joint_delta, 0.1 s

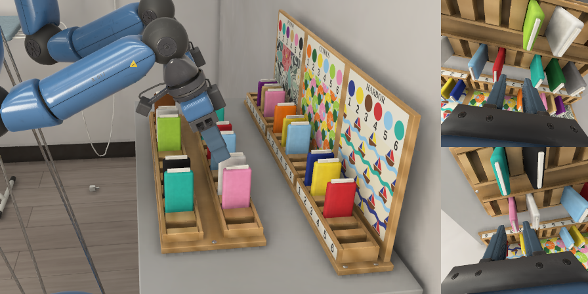R joints 0 -8 125 0 -92 0, 460 -218 992, 42 0 -91, 1 100 0, 33. L joints -33 0 116 -13 -95 29, 459 30 992, 42 0 -91, 0 100 0, 33. Torso joints 782. Base. Camera 314 -1052 1412, 16 88 -44, 99 -16 3

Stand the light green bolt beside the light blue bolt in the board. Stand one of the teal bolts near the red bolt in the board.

R501438548501512499500 L471446551490494526500 B500500500
